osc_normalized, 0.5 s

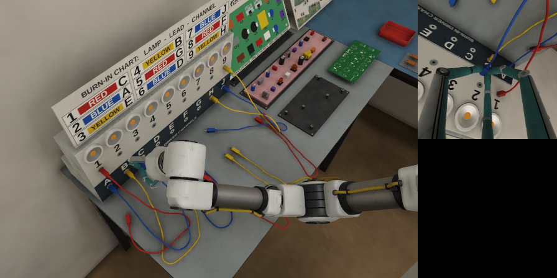R 689 -23 144, 63 -5 -78, 8 100 0, 6, tips 0 -17 199, 5 4 197, -5 4 198. Base. Camera 266 264 957, 32 -48 -82, -82 -57 1

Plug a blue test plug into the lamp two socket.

[0.154, 0.037, 0.034, 0.003, 0.006, -0.013, 0.89, 0.000, 0.014, -0.006, 0.009, -0.004, 0.000, -0.008, -0.003, 0.006, 0.000, 0.000, 0.000]
